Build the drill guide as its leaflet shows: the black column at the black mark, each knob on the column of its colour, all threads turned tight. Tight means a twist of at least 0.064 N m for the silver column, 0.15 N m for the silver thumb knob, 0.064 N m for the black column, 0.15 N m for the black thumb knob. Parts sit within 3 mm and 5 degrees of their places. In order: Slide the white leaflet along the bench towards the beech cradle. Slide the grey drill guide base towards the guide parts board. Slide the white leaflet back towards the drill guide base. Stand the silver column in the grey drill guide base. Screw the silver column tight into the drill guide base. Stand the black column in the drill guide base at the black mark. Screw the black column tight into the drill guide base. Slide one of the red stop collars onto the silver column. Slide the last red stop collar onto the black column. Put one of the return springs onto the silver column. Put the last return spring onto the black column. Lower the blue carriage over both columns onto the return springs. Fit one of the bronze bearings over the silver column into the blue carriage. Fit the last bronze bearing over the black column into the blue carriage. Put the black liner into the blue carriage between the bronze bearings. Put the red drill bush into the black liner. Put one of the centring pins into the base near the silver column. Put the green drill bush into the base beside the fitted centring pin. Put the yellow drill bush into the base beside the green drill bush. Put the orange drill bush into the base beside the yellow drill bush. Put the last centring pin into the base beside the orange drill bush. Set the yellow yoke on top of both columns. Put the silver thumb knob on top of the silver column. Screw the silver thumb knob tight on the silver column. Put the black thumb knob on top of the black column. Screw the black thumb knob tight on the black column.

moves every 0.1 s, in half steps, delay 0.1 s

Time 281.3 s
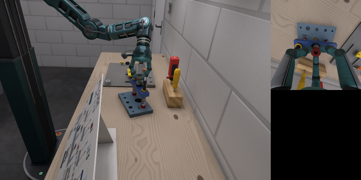C530 R509599448496600496503505600023t500480652i518510652m483510652e448552482

R501502498496500484500i489491494m512491494
R503502497505500485500i489491494m512491494
R502502500514500489500i489491495m512491494
R502502501516500496500i489491494m512491493
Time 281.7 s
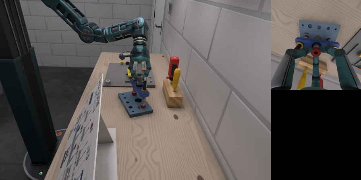C530 R509599448506600498504502600023t500480652i518510651m483510653e444556481

R500506502508500506500i489491494m512490493
R500510500499500513500i489491494m512490493
R500512502496500509500i489491494m511491494
R500500502500500500500i489491494m511491494
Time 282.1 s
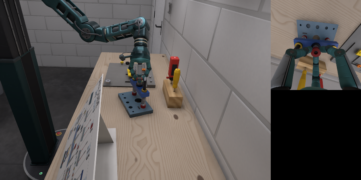C530 R509600448501600500504500600023t500480652i518510652m484509652e446553481

R500498500502500500500i489491494m511491495
Ri489491494m511491494
Ri489491494m511491494
Ri489491494m512490494
